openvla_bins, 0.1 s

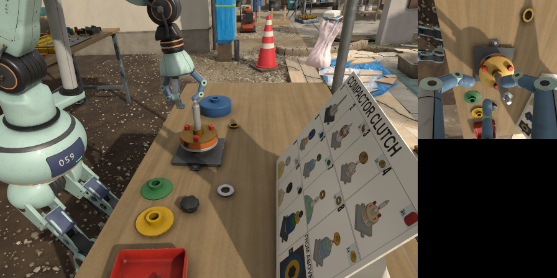R -70 -99 793, 15 87 47, 80 17 -58, 48, tips 0 -32 132, 28 16 132, -28 16 132. Base. Camera 480, -6 -85 -52

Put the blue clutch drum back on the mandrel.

130 115 129 128 124 127 87 128 128 128 128 128 128 128 128 128 128 128 128
